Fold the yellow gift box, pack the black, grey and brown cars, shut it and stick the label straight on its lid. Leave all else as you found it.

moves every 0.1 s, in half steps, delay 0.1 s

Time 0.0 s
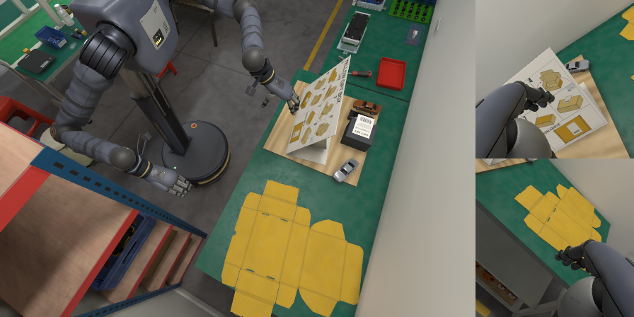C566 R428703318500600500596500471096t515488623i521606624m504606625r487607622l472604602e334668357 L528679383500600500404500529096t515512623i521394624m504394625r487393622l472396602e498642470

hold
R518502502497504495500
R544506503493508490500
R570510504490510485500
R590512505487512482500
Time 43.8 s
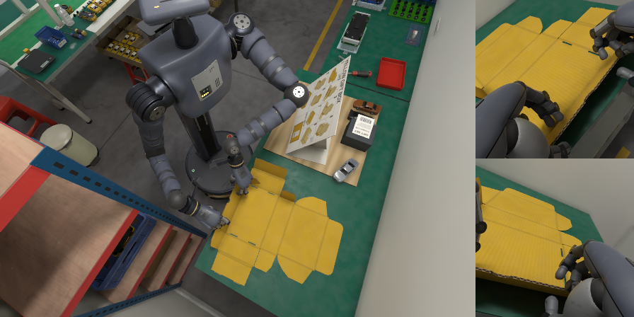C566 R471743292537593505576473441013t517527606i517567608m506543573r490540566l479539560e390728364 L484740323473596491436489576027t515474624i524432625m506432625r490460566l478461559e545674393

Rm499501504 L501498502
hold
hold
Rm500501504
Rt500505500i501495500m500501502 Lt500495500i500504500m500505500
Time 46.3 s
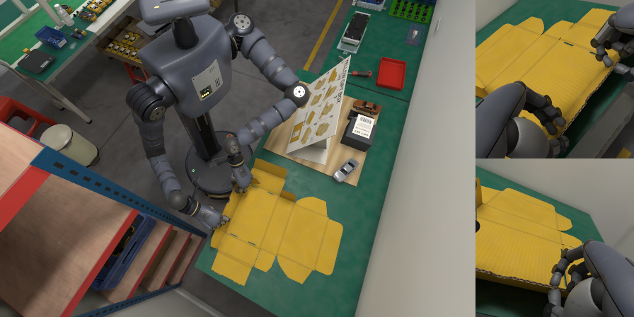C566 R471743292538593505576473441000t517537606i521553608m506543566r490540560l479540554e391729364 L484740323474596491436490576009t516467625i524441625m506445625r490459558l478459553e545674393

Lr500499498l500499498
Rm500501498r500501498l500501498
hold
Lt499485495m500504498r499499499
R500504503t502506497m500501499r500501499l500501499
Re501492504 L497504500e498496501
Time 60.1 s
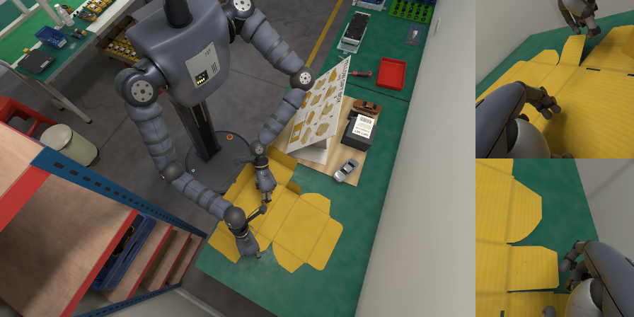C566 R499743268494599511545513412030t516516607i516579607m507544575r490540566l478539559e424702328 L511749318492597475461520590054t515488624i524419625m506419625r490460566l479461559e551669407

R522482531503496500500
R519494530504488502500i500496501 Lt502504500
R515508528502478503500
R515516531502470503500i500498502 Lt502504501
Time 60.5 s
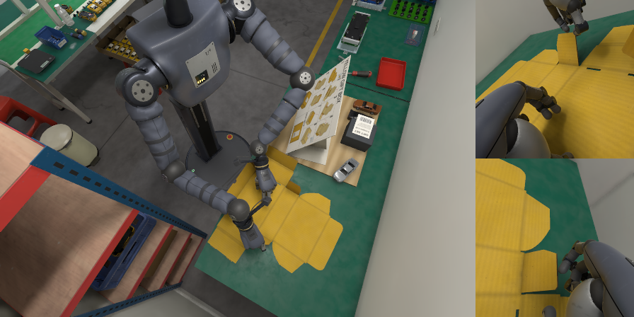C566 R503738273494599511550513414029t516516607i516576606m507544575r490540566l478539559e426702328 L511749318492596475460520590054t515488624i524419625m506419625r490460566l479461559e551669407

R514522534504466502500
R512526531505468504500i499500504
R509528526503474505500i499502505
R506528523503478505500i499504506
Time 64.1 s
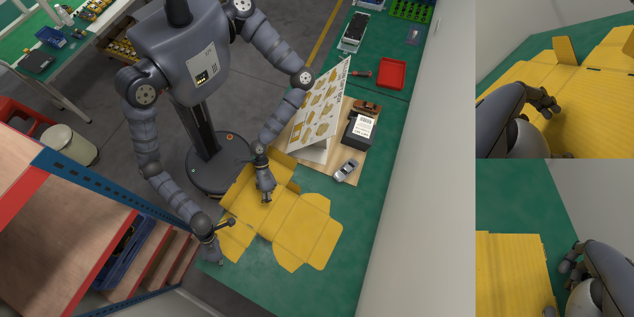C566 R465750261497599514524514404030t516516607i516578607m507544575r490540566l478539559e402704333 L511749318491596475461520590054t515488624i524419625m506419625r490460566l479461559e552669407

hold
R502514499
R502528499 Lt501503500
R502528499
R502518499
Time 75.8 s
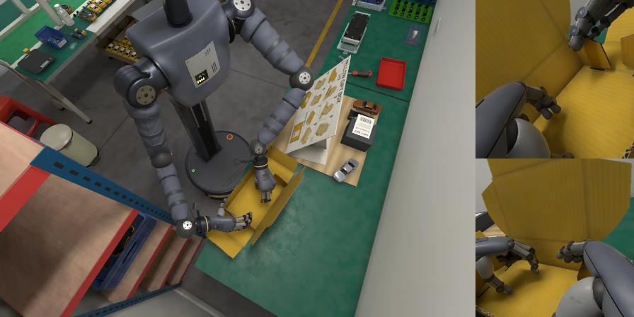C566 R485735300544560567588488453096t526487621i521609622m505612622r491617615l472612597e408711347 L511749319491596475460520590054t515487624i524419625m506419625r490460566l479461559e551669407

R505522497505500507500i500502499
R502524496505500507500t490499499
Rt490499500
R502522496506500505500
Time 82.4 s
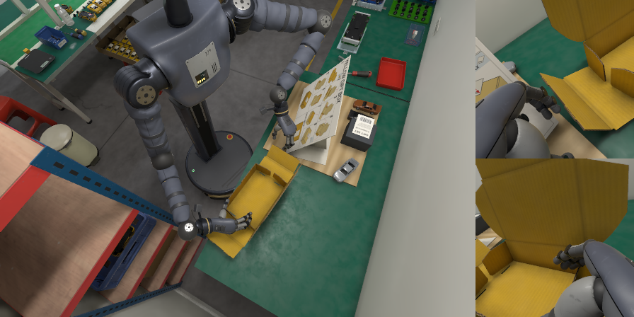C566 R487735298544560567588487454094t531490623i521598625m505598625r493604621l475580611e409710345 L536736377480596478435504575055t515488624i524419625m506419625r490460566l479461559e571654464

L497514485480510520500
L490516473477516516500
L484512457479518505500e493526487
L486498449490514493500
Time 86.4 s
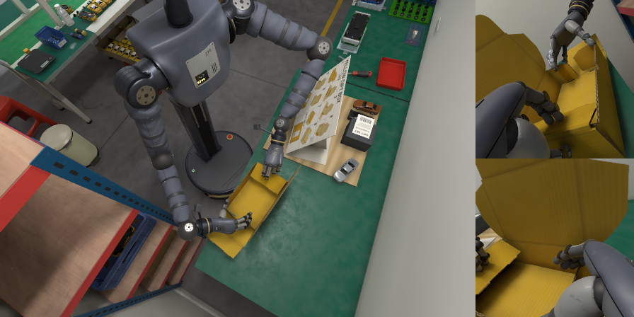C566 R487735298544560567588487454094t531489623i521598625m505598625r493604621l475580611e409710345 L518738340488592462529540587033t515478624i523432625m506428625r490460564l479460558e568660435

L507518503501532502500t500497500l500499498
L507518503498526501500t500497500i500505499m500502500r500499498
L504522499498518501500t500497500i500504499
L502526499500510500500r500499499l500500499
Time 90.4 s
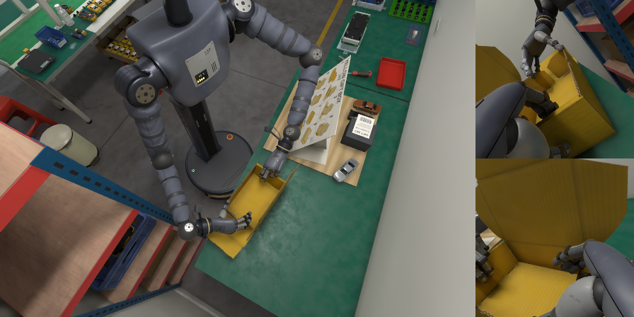C566 R487735298544560567588488453087t528494625i521596626m505596625r491596621l472591609e410710344 L518744339481592467553538576028t514475624i523432625m506432624r490457558l478459552e564671436

Rt488509501i500498500m499499500 Lt503492498
Rt488512501i500495500m499498500 L497528492t502497500i500502500m500500501r500504511l501502507
Rt488512502 L497512495514500502500t501500500i500504500m500503501r500503509
Rt488509502i500499500m500499500 L499492498520500498500t500501501i500504500r500502508
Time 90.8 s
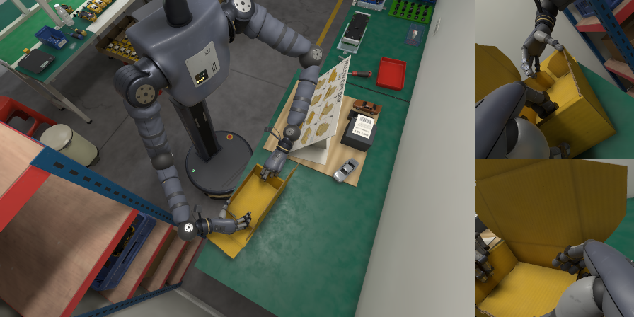C566 R487735298544560567588488453084t528495624i521593626m504596625r491596621l472591609e410710344 L518744339482593467553537576028t515475624i523433625m506432625r490459560l478460556e564670436

Rt488506501i500502500m500501500 L499488496519500496500i500504500m500504500r500500504
Rt487505501i500504500 L505490497514500495500i500499500m500505500
R504522499t486503501 L507494503509500496500m500505500
Rt486502501i500502500m499501500 L508500501508500497500t500496499i500502499m500501499
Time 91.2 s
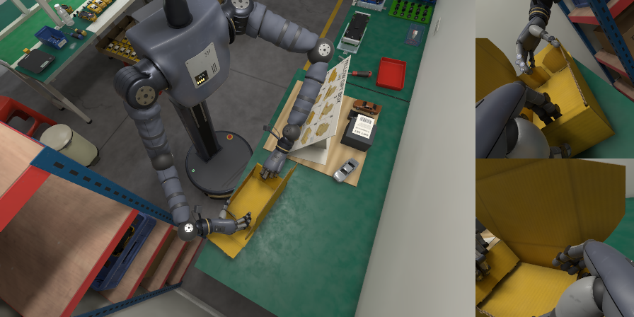C566 R487735297544559567588488453086t529495624i521595626m505596625r492594621l472591609e409710345 L518741340486597478555526580026t515476625i523435625m506435626r490460566l478461559e568655426

Rt486503501 L507504500508500497500t501486497i499508498m500505497r500500498l501500499
Rt487507501i500498500 L506506498508500494500t502475492i499513496m500511494r500500497l501500497
Rt487512502i500496500m500498500 L506506498507500495500t503469488i498516495m499516493r500500497
Rt487513502 L506504498505500497500t503477490m499512494r500500497
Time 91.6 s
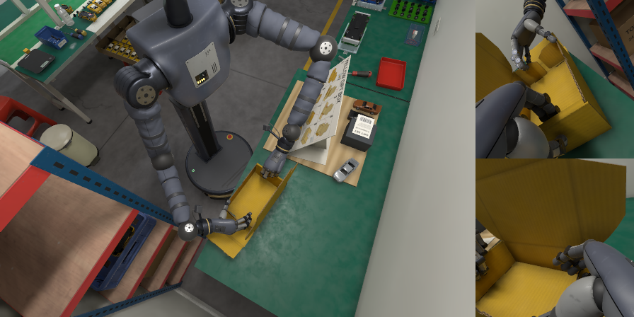C566 R487735297544559567588488453088t529494624i521596626m504597625r492593621l472591609e409710345 L519742341489598483555520581011t516465622i523439624m506438624r490460565l479461558e568649421

Rt487511502 L502502496t502479491i498512496m499511496r500500497l500500498
R504522499t487507502i500502500m499500500 Li498513495m500512495r500500497l500500498
Rt486505501i500503500 Lt503478490i498514495m500513495r500500497l500499498
Rt486504501i500503500m500501500 Lt503477490i498514495m499513495r500500497l501499498
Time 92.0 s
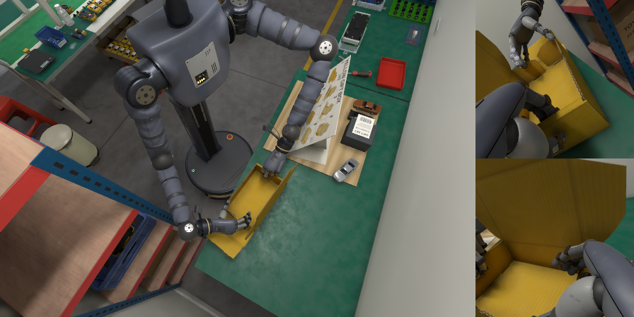C566 R487735297544559568588488453085t529494625i521594626m504596625r492593621l472592608e409710344 L519742341490598485556518581004t516461622i523443624m506442623r490460561l479461555e567647419

Rm500501500
Rt487506501i500499500 Lt503476489i497515495m499513494r500499498l500499498
Rt487508502m500499500 L504506495
Rt487509502i500498500 L505508494
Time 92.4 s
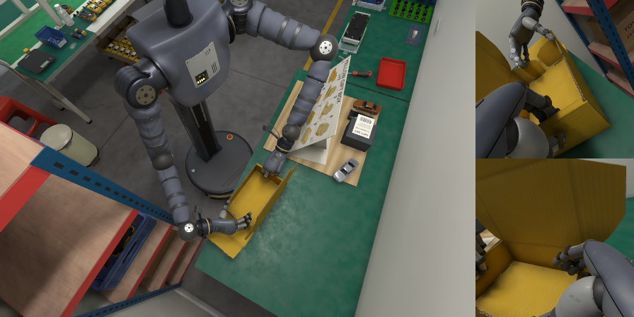C566 R487735297544559567588488453087t529494624i521595626m505597625r492593621l472592608e409710344 L519742341490598485556518581003t516462622i523444625m506443624r491460558l479459552e567646419

Li498514494r499499499l500499499
Rt487507501m499500500
Ri500501500
Rt486506501 Lr500499499
Rt486504501i500502500m500501500 L502510496501500502500
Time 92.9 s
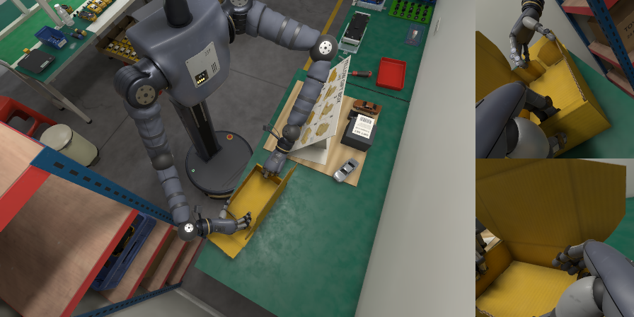C566 R487735297544559567588488453086t529494624i521594626m504596625r492594621l471592608e409710344 L519742341490598485556518581003t516462622i524444625m506443624r490459557l478458551e567647419

Rt486503501i500502500 L499516496495500506500
Rt486502501 L503526498490500507500
Rt486503501 L503532498498500501500
Rt487508501i500498500m500499500 L502540496509500496500
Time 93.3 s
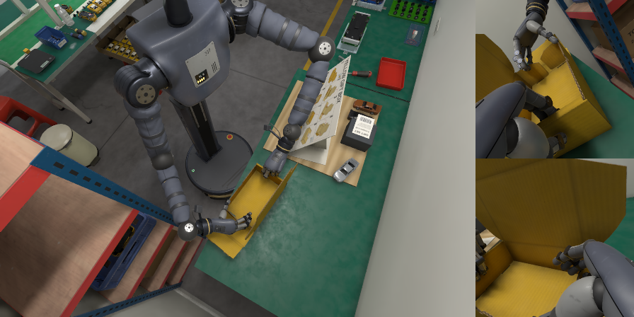C566 R487735298544560567588489453088t528494625i521597626m504597625r491594621l471592608e410710344 L519742341487597480555524580003t516461622i524444625m506443624r490458556l478458551e568653424

Rt488511502i500496500m500498500 L501546494513500493500
Rt488512502 L502546496511500495500
Rt488510502
Rt488506501i500501500m499500500
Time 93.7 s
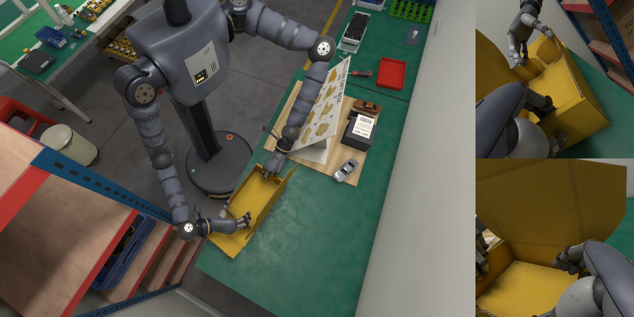C566 R486735298544559568588489453083t528496625i521593626m505596625r491595621l471593608e410710344 L519743341492598485556517581003t516461621i525444625m506443624r490458555l478458551e566648418

Rt487503501i500503500m500501500 L503544498
Rt487502500
Rt487501500i500503499m500502500
R506522498t487504501i499500500m499500500 L502536496510500500500
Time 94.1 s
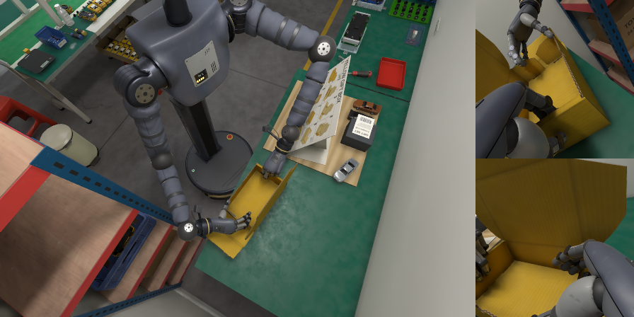C566 R486735298544559568588489453085t528496625i521595626m504596625r491595621l471593608e410710344 L519743341492598484556517581003t517461621i525444625m506443624r490458555l478458551e566648418

R506518498t488506501i500499500 L503520493517502496500
R503514498t488504501i500499500 L504508492519502492500
Rt488506501 L505508494
R503514498t488505501
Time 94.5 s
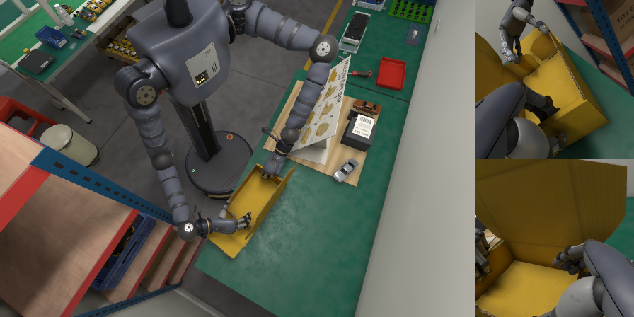C566 R487735298543559568588489453085t527495625i521595626m504596625r491595621l471593608e409710345 L519743341495600492557509581003t517462622i525444625m506443624r490458556l478458551e564640411

Rt488504501i500501500 L507508495t502474488r500499500
Rt488502500m500501500
Ri500502500
Ri500501500
R506514498 L509508499
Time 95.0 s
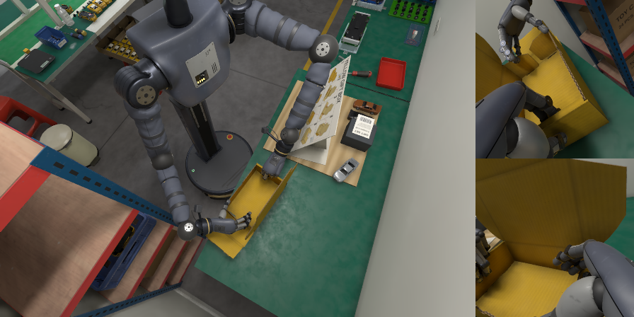C566 R487735298544559568588489453087t527495625i521596626m504597625r490594621l471593608e409710345 L519743341496600493557508582003t517462622i525444625m506443624r490457556l478458551e563639409

R520514503500496500500t489502501 L516508506502496499500
R535516507500492500500t489502501 L525510514502492499500
R549516514501490502500 L536510526503488500500
R561516520501488502500t489509502i500498500m500499500 L544510537503486500500t502477489i496516493m499516492
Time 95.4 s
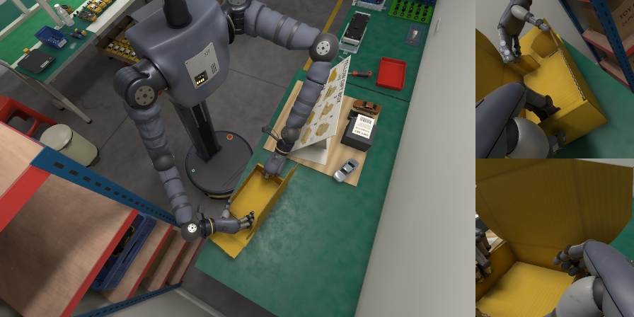C566 R489735298542559569589489455091t526491624i521597626m504597625r490593621l471593608e411710344 L521743342497600493555507583003t516460622i525442625m507441624r490457556l478458551e564638410

R570516526500486500500t490515503i500496501m500498501 L547510545501486502500
R569516524500486500500t490516503i500496501m500497500e539488479 L545510546501486502500
R565516522500486500500m500498500e531486475 L540510543503486500500
R558516520500488500500i500498500 L534510534503488500500
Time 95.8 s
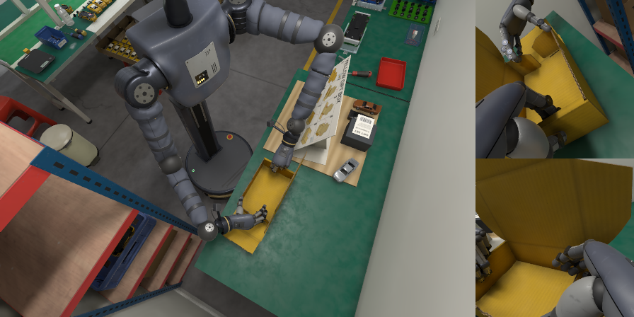C566 R504735304534559573593489466086t526493624i521593627m504595625r490594621l471594608e419708340 L531743350497600492545508589003t517460622i525442625m509441624r490457556l478458551e568637419

R548516515500492500500t489513502 L528510529503492500500
R539516514500494500500t489512502i500501500e522492489 L524510523503494500500e505492511
R524516510t489510502i500502500m500501500 L514510517503496500500e501490502
Rt489508502i500503500
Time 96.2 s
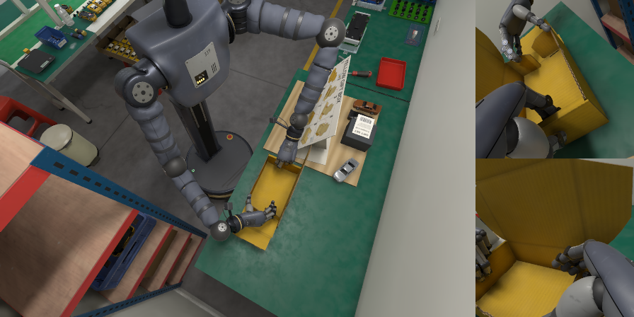C566 R512735306528559575596489472086t526492624i521593627m504595625r490594621l471593608e425706336 L535743355497600492539508592003t517460622i525442625m509441624r490457556l478458551e570636424

hold
R507516503t489509502
R506510501t489514502i500497500m500499500 L505510507t503477489
R503492500 L503510505
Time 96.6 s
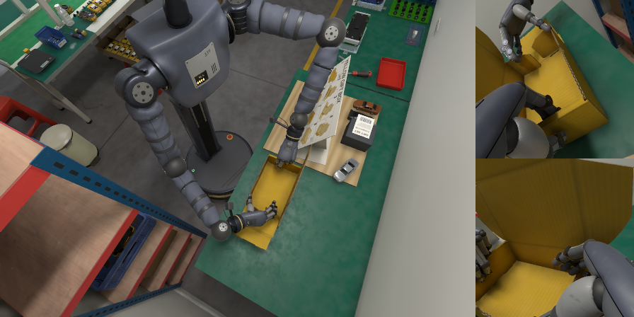C566 R512735306529559575595489472088t526492624i521595627m504596625r490594621l471593608e425706335 L535743355497600492539508592003t517460622i525442625m509441624r490457556l478458551e570635424

R497470495 L503512505504500499500
R488456479t493509501 L502514503504502499500
R480456472t498493498i500506499m500503500r500506500l500506498 L501514502504502499500
R487476482
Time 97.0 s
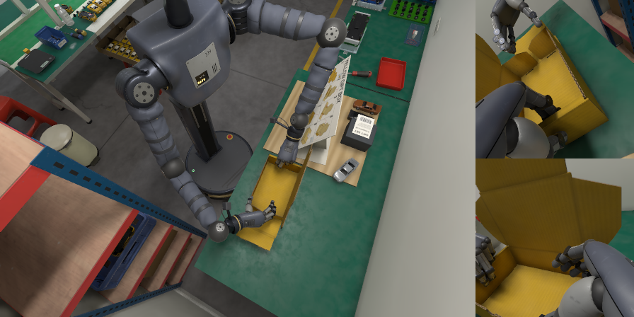C566 R510727304529560575595489472074t516505626i521592627m504595625r487593622l473593608e423706334 L536743355498600494539507592003t518461622i525443625m509442624r490457556l478458551e570634423

Rm500503500
R502502499
hold
R502502499l500499501
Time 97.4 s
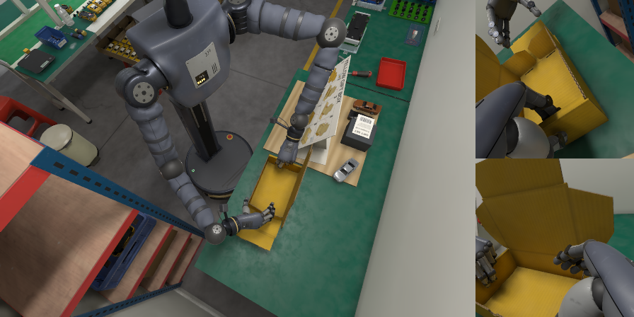C566 R508725303529559575595489472088t515495624i521598626m504598625r487599622l472599605e422705333 L536743354498600494539506592003t518461622i525443625m509443624r490457556l478458551e570634422

L502502499500500500500
Rl500500501
hold
L500502500t503475487i496514494m496514493
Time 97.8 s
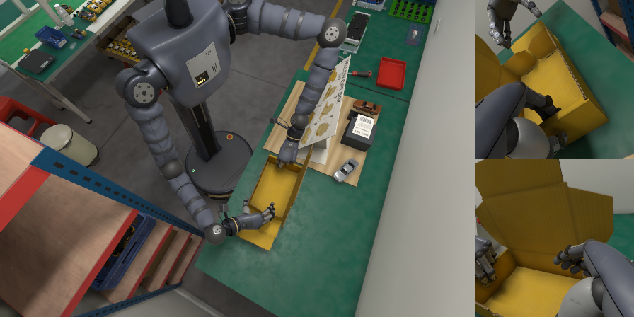C566 R508726303529559575595489472088t515495624i521598626m504598625r487599622l472598606e422705333 L536743354498600494539506592003t518461622i525443625m509443624r490457556l478458551e570634422

R500500500
L500506500
R500500497 L501510502502500499500
L501514504m500513494
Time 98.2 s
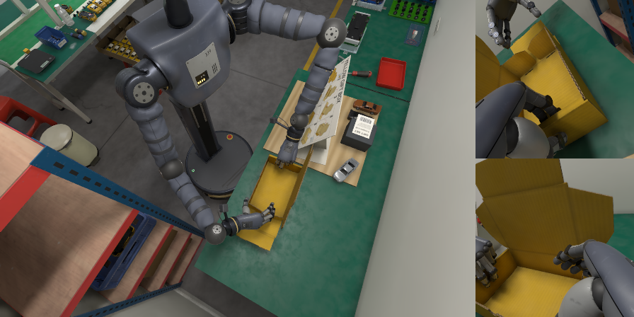C566 R508726303529559575595489472088t515495624i521598626m504598625r487599622l472597606e422705333 L536743354498600494540506592003t517462622i525443625m506443624r490457556l478458551e570634422

hold
hold
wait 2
R500500500
R501498502 L500512503503500500500
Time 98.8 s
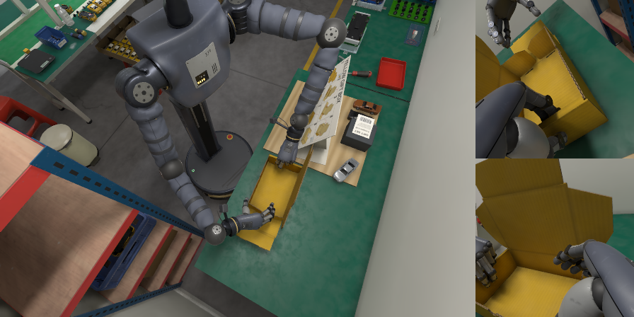C566 R508725302529559575595489472088t515495624i521598626m504598625r487599622l472597606e422705333 L536743354498600494539506592003t517461622i525443625m508443624r490457556l478458551e570634422

hold
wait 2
Ri500501500
Rt500499500i501503500m500501500r500494500l500501500
Rt500496500i502504500m501504500r500470495l502484504
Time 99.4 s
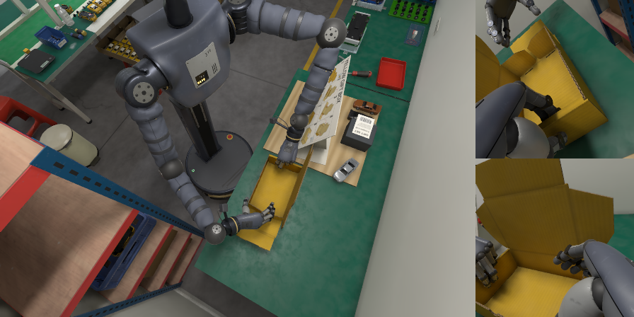C566 R508725303529559575595489472088t515495624i521598626m504598625r487599622l472597606e422705333 L536743354498600495539506592003t517461622i525443625m508443624r490457556l478458551e569633421

Rt500494499i502503500m502506500r501448474l505455496
Rt500494499i502505499m502507500r503451450l507443470
Rr499472456l504462453
Rl502486461
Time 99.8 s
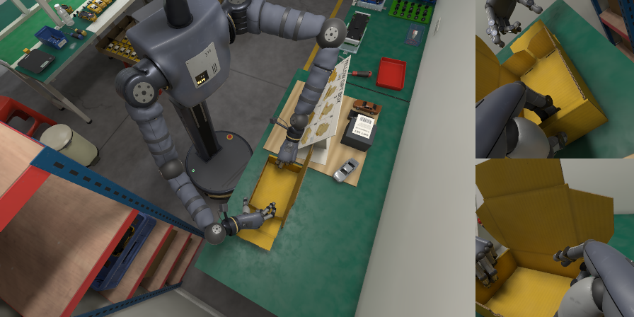C566 R508725303529559575595489472096t515488623i523604625m506605626r488542584l478543590e422705333 L536743354498600495539506592003t517461622i525443625m508443624r490457556l478458551e569633421

Rl500500480
Rr501500498l501500496
R491498501498502497500t500505502i500495501m500495500r501501495l500501497
R470490507491506491500i500495501
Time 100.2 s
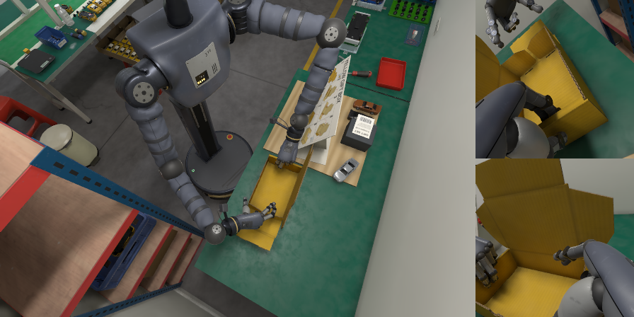C566 R508725303529559575595489472096t515488623i524604625m506606625r490539570l479538561e422705333 L536743354498600495539506592003t517461622i525443625m508443624r490457556l478458551e569633421

R451490511486512488500t500504501i500497500
R442496512481516487500t500504501m500496500
R447506501477520489500t500503500 Li496513495
R457516481478524494500i501505498
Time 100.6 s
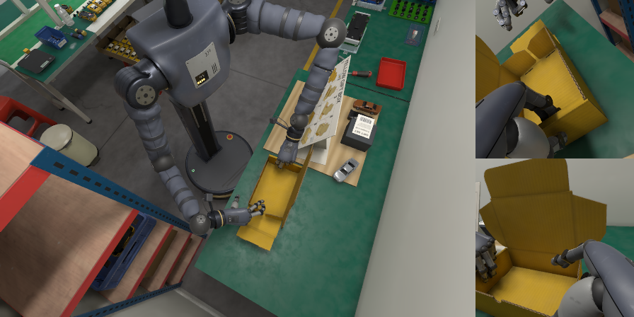C566 R499724305540564566591478466090t515493624i523595627m506601625r490540566l478539560e411709342 L536743354498600495539506592003t517461622i525443625m508443624r490457556l478458551e569633421

R469524463480526500500t500504501i500506499
R485532452483528504500t500499500
R505538445487528509500t500499500i500502499
R520544439492528513500i500501500
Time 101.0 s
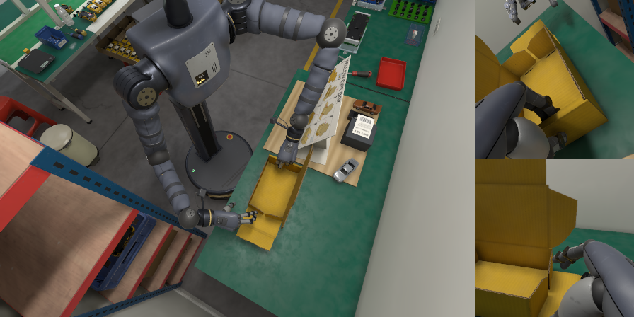C566 R492730295552573543582471451088t515496625i523600626m506599625r490540566l478539560e404711350 L536743354498600495539506592003t517461622i524443625m508443624r490457556l478458551e569633421

R520542432499530513500t500504501m500497500r500500499
R503534429508530511500t500510501i500498500m500495500r500500497l501500497 Lt503475488m497514493
R483526428516528508500t500512501i500496501m500494500
R466522431521526505500t500509501i500496501r500500497
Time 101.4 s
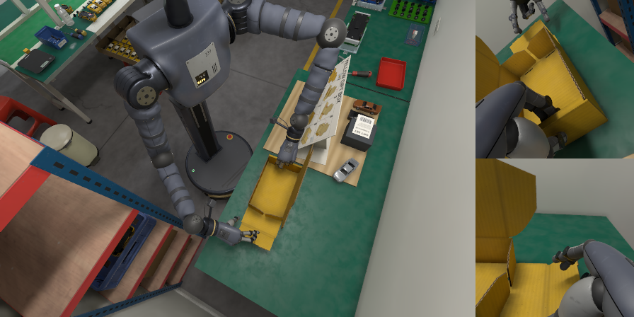C566 R494738280554577534571479433080t515501626i523599626m506595625r490540564l479539558e409711347 L536743354498600495540506592003t517461622i524443625m506443624r490457556l478458551e569633421

R463528445518524502500t500491499i500501499m500504500r500500502l500500502e506496488 Lm500513494
R475538469513518501500i501503499r500500502l500500502
R487538489507512503500i501503499
R496520498i500500499r500500501l500500501
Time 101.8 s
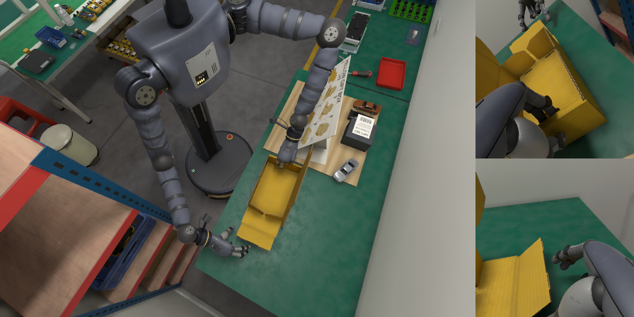C566 R487744271559573534560489421086t515497625i524599626m506597625r490540565l479539559e410710344 L535743354498600495540506592003t516461622i524443625m504443624r490457556l478458551e569633421

R500506500500502500500 L502512503
R502502499
hold
R506502508t500506499i500492500m500493500
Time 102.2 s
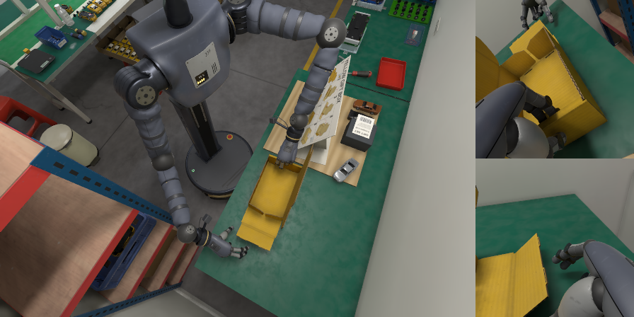C566 R486746270559574533559490420088t515495625i523598625m506598625r490540566l479539559e410710344 L535743354498600495540506592003t516461622i524443625m504443624r490457556l478458551e569633421

R514508522t500510499i500487500m500488500
R518508532500496500500t500510499i500487500m500488500
R517500530500488500500t500511500i500494500m500490500
R514500527500482500500t500506500i500495500m500495500
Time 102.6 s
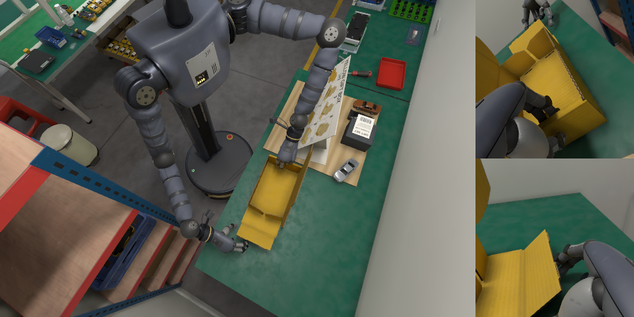C566 R489747276558573535561489421065t515505624i523585625m506586625r490540566l479539559e410711347 L535743355498600495540506592003t516461622i524443625m504443624r490457556l478458551e570633421

R516514526500480500500t500505500m500497500
R517522524500478500500
R517516517500476500500t500507500i500496500m500496499r500501498l500500499
R517502513500474503500t500511500i500493500m500493499r500500497l501500497
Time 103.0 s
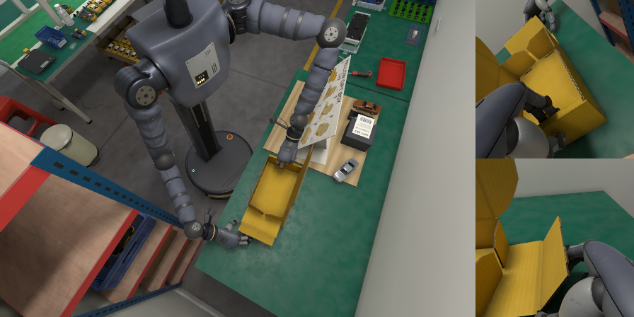C566 R492749281552574543572489432056t515511624i523582625m506582625r490540566l479539559e411710345 L535743354498600495540506592003t516461622i524443625m504443624r490457556l478458551e570633421

R516482508496472505500t499500500i501499500m501500500r500500501l500500501 Lt503475488
R515468511493468505500t500496500l500500501
R520458515491466504500t500495500
R525456521489466505500i503501501
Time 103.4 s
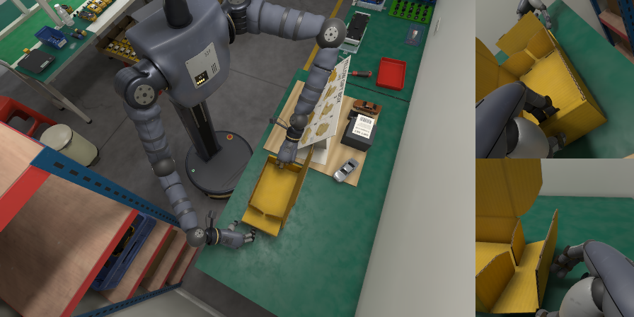C566 R494744283540577550585489449052t515513624i522581625m507580625r490540566l479539559e413707337 L535743354498600495540505592003t516461622i524443625m504443624r490457556l478458551e570633421

R527460525487466507500t500499500
R527464527486466505500i503503501
R528466532487468502500i502504501
R528468532486470498500i502505500
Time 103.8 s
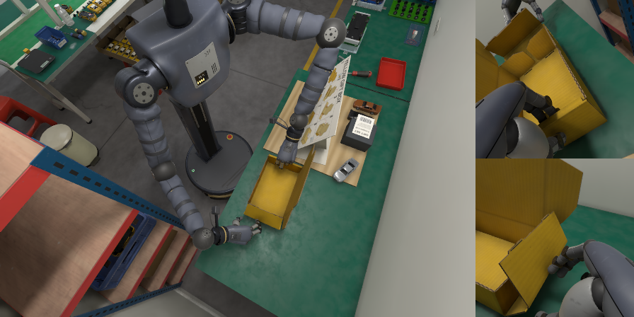C566 R498735287525583550595488472053t515512624i524579626m507581625r490540566l479539559e415704331 L535743354498600495540506592003t516461622i524443625m504443624r490457556l478458551e570633421

R525472531487472492500i501505500
R519482526490478493500
R510492515495490496500i500502500
R505500504499498498500i499501500
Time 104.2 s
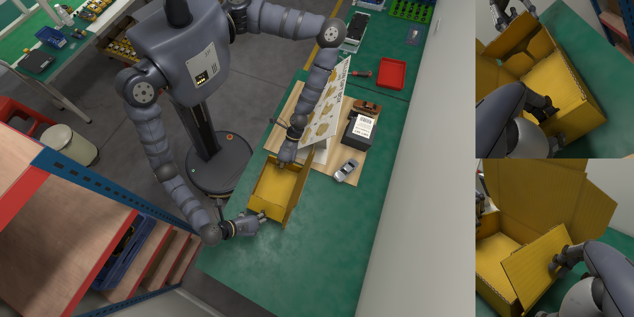C566 R502730293520586546598482491055t515512624i525583626m507581625r490540566l479539559e418703329 L535743355498600495540506592003t516461622i524443625m504443624r490457556l478458551e569633421

hold
R502502499i499500500
hold
R508500511498494497500t500495500i500506500m499506500
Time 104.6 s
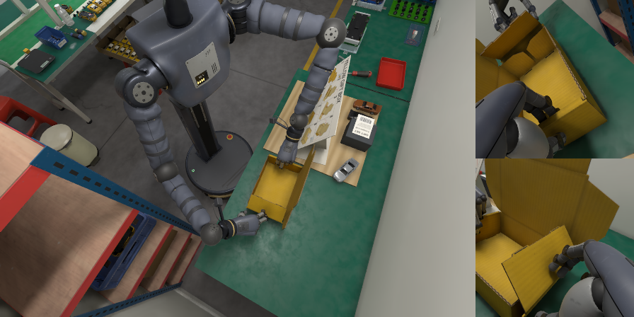C566 R502730293520586546598481491055t515512624i524583626m507581625r490540566l479539559e418703329 L535743355498600495540506592003t516461622i524443625m504443624r490457556l478458551e569633421

R519496533493486490500
R523494543490480485500i500506499
R518496536489480481500i500504499m500501500
R513504525489480481500
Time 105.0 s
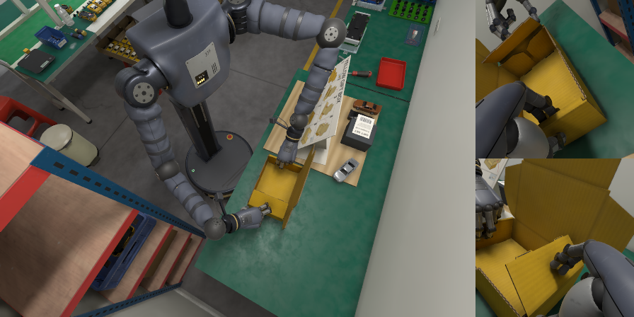C566 R506729300523587543596473504065t515507624i524588625m506587625r490540566l479539559e418704331 L535743355498600495540506592003t516461622i524443625m504443624r490457556l478458551e570633421

R510516515491480484500i500501500
R510522507493482487500i500499500 Lt502475488i497514494
R507524500493484490500i500497501
R504522495491484494500
